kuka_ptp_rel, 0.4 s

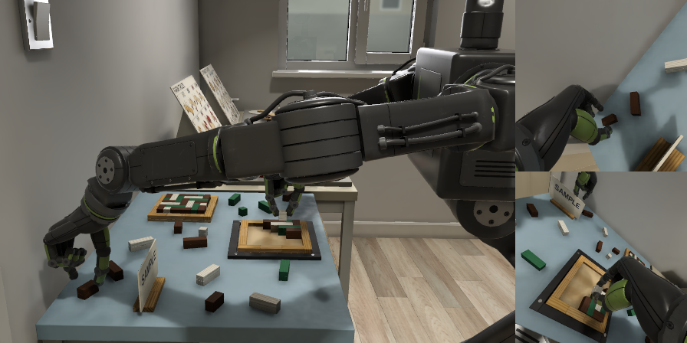R joints 66 21 -81 130 34 -107 88, 365 -6 69, 0 0 -100, 99 12 0, 4, tips 15 33 124, 16 58 126, 7 45 63, -10 43 56, -22 41 51. L joints 89 37 -105 63 -94 39 -163, 670 249 37, 0 0 -100, -97 25 0, 20, tips 15 -22 124, 15 -71 125, 6 -43 74, -10 -40 66, -21 -39 60. Torso joints 320. Base. Camera 318 912 419, 10 -95 -28, -99 -11 1

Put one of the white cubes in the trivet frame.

R: PTP_REL {A1 2.87, A2 -3.08, A3 -8.19, A4 1.93, A5 -0.63, A6 0.16, A7 8.26}
R: GRIP(0.0)
L: PTP_REL {A1 -0.07, A2 -0.06, A3 -0.01, A4 -0.08, A5 -0.01, A6 -0.06, A7 -0.01}
L: GRIP(19.8)
